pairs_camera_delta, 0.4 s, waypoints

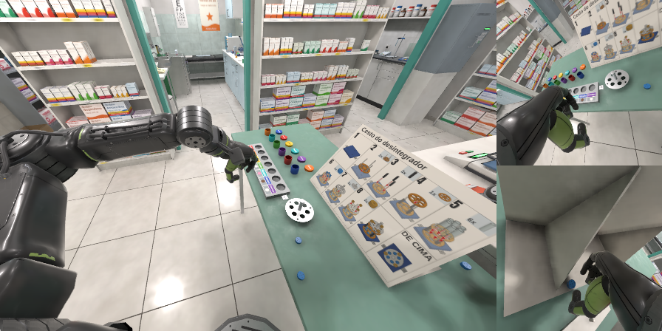R 530 205 550, 0 76 65, -87 -32 37, 20, tips 16 22 107, 17 71 108, 6 43 74, -10 40 66, -21 39 59. L -18 32 498, 0 75 66, -72 46 -53, 17, tips 17 -25 107, 17 -69 108, 6 -44 74, -10 -40 66, -22 -39 60. Base. Camera 551, 0 -76 -65

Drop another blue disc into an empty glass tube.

R: position x=-2 y=+26 z=+23 rotation rx=+0.2 ry=+0.2 rz=+0.4 grip=-1 thumb thumb_x=+0 thumb_y=+0 thumb_z=+0 index index_x=+0 index_y=+0 index_z=+0 middle middle_x=+0 middle_y=+0 middle_z=+0 ring ring_x=+0 ring_y=+0 ring_z=+0 little little_x=+1 little_y=+0 little_z=+0 | L: position x=+0 y=+0 z=+0 rotation rx=-0.1 ry=+0.0 rz=+0.0 grip=+1 thumb thumb_x=+0 thumb_y=+0 thumb_z=+0 index index_x=+0 index_y=+0 index_z=-1 middle middle_x=+0 middle_y=+0 middle_z=+0 ring ring_x=+0 ring_y=+0 ring_z=+0 little little_x=+0 little_y=+0 little_z=+0 | base forward=+0 left=+0 turn_left=+0.0
